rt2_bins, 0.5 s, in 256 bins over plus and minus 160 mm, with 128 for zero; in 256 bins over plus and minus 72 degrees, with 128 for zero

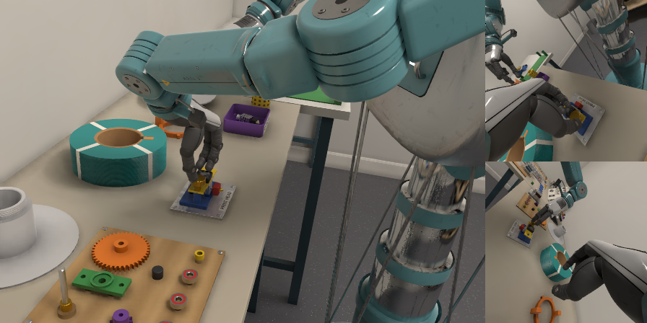R 400 -239 162, 32 0 -95, 66 71 23, 23, tips 15 20 125, 16 73 126, 6 44 74. L 441 18 81, 1 -1 -100, 59 81 0, 29, tips 22 -25 124, 20 -71 125, 3 -66 125. Base. Camera 446 686 450, -10 -88 -46, -99 7 9

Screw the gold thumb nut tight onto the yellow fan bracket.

0 128 128 128 128 128 128 194 128 128 128 128 128 128 128 128 128 109 155 165 116 115 165 120 126 131 128 129 126 128 129 125 128 128 128 128
